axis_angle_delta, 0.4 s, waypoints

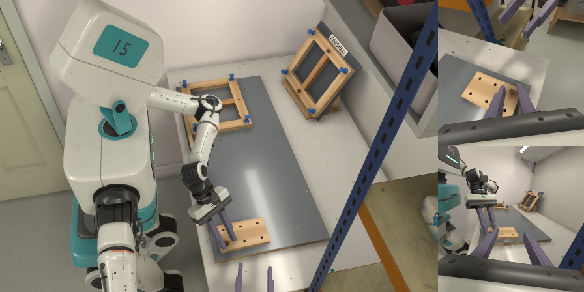R 389 -323 129, 25 95 -21, 97 -25 0, 70. L 338 -185 54, 31 -47 -82, -83 -55 0, 32. Base. Camera 213 -773 1230, 10 63 -77, 99 -16 0

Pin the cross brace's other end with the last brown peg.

right position: 0.0 0.0 0.0
left position: 0.0 0.0 -0.2; rotation: -0.85 -0.46 -0.26 0.1; gripper: 0.0
base: 0.0 0.0 0.0
